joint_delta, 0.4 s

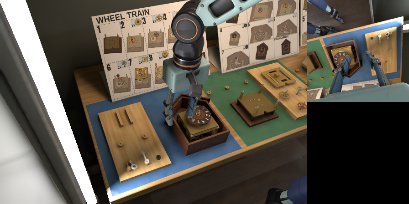R joints -11 32 -5 102 3 47 42, 518 55 994, -1 -1 -100, 61 79 -2, 57. Torso joints 430. Camera 381 502 1511, 31 -63 -72, -89 -46 2

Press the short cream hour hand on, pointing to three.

R427580515373497541563470
